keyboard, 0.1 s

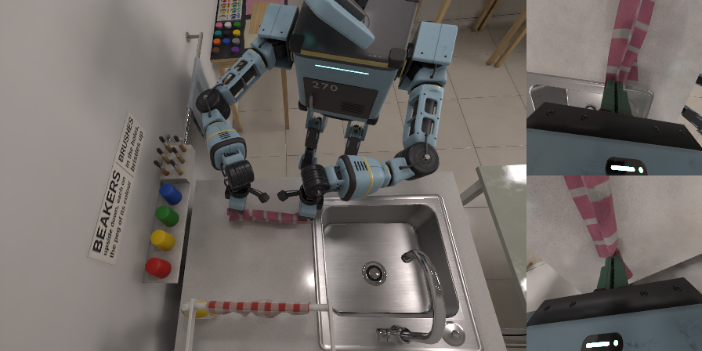R -189 958 356, -17 97 -15, -15 -18 -97, 3. L 29 957 325, -16 98 -14, 14 17 98, 2. Base. Camera 1975, -10 89 45, 99 11 0

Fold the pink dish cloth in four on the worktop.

R> f5 s8 L> f6 s7
